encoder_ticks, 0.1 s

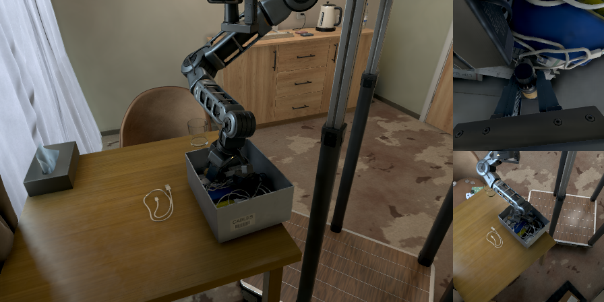R joints -28 56 -111 112 39 -109 151, 389 395 54, 43 -3 -90, 8 100 0, 27. Torso joints 412. Camera -67 1030 621, 46 -72 -53, -85 -53 -3
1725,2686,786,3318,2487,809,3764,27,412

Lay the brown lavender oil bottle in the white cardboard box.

1725,2686,786,3318,2487,809,3764,42,412
